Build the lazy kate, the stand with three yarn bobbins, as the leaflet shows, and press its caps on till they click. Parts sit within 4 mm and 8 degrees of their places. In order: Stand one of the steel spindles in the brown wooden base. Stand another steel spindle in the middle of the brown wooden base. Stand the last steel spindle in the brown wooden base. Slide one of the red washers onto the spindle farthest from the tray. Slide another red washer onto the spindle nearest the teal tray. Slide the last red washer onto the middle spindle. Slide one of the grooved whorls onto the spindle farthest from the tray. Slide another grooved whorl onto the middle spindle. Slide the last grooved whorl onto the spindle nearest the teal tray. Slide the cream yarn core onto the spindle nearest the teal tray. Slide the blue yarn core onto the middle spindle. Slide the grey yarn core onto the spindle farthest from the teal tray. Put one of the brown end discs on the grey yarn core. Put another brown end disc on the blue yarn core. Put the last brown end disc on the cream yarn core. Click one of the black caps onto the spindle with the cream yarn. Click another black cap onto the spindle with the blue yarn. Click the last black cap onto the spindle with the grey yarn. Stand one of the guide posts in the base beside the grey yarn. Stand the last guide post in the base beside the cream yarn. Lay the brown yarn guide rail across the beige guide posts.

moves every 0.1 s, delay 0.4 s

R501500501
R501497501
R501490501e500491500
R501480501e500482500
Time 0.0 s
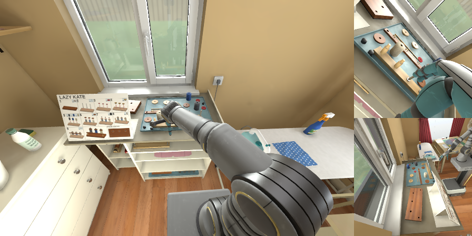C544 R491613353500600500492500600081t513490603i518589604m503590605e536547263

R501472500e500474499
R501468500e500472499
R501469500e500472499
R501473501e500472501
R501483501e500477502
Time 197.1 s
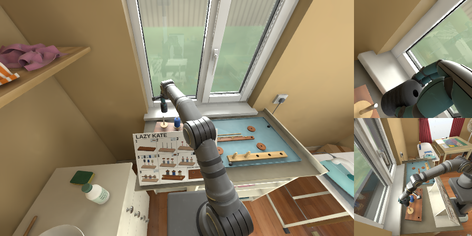C544 R477620410500600500470500595039t512513604i517564605m503564605e518573313

R502499500
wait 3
R497507496
R493514492
R492519491
R494518493499500500500
R497517496
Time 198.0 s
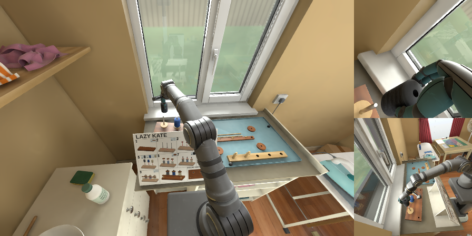C544 R477620410500600500470500595039t512513604i517564605m503564605e518572313

R499514498
R500510499
hold
hold
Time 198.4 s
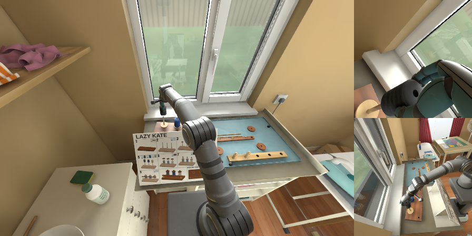C544 R475625408500600500470500595039t512513604i517564605m503564605e517571312

hold
hold
R501510500
R501522500
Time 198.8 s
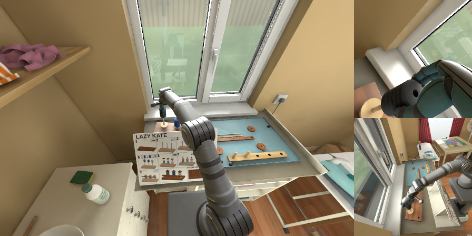C544 R474629407500600499470501595039t512513604i517564605m503564605e517572312

R501536500
R501541500
R501542500
R501537500
R501529500
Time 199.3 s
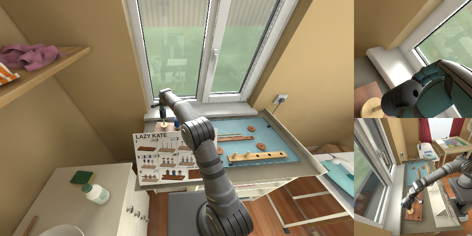C544 R474632407500600499470501595039t512513604i517564605m503564605e516572313

R501520500
R501512500
hold
hold
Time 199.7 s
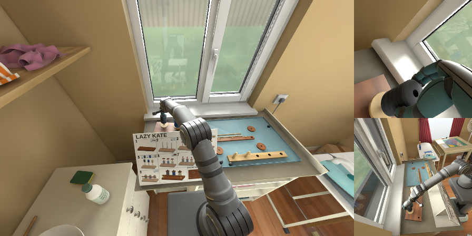C544 R474646407500600499470501595039t512513604i517564605m503564605e515576315

hold
Rt500511498i500493499m501497499
Rt500504500i500498500m500499500
Rt500499500i500501500m500501500
